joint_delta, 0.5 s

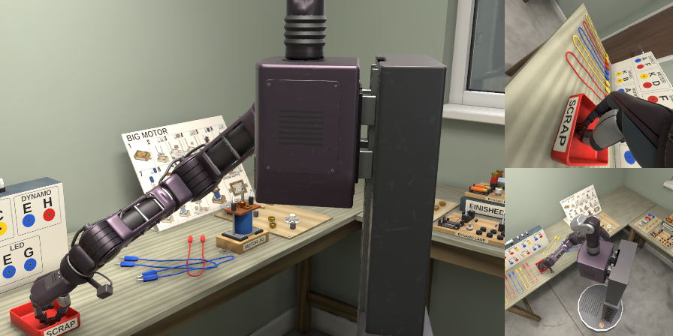R joints 48 18 -84 83 8 -61 38, 535 -6 23, 24 -34 -91, 82 58 0, 3, tips 13 28 104, 14 48 105, 6 38 53, -8 36 47, -19 35 43. Torso joints 749. Base. Camera -28 903 599, 17 -95 -26, -98 -18 0

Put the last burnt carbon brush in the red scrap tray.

R500500500499500500500511t500494500i499509500m500500504r500499504l500499504 B500500500
